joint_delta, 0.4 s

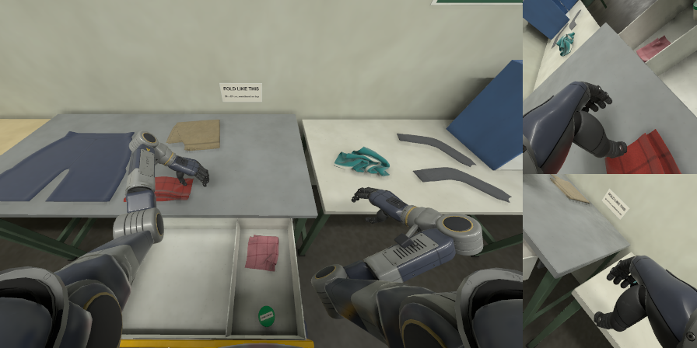R joints -4 19 66 109 40 -107 -71, 407 -349 952, 28 13 -95, 86 40 31, 60, tips 15 10 124, 21 84 125, 4 85 125, -13 85 122, -28 87 110. L joints 25 54 -9 41 -136 105 77, 557 284 898, 0 -2 -100, 0 100 -2, 71, tips 15 -4 124, 21 -90 125, 4 -90 125, -13 -91 121, -27 -92 108. Torso joints 636. Base. Head 0 50. Camera 111 -1 1493, 64 0 -77, 0 -100 0

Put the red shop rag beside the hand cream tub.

R494497501505501502504501t500501500i500500500m500500500r500500500l500499500 L502502500494500499496501t500500500i500500500m500501500r500500500l500500500 B499565501
